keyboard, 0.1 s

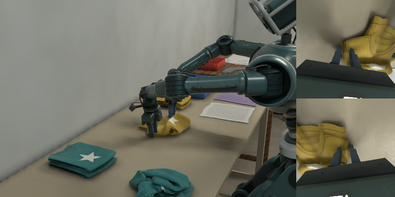R 124 651 1771, -5 99 -13, 42 14 90, 25. L 27 657 1560, 11 97 20, 41 -23 88, 25. Base. Camera 676, 0 30 95, 100 0 0

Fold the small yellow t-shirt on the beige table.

R> x5 L> s1 x7
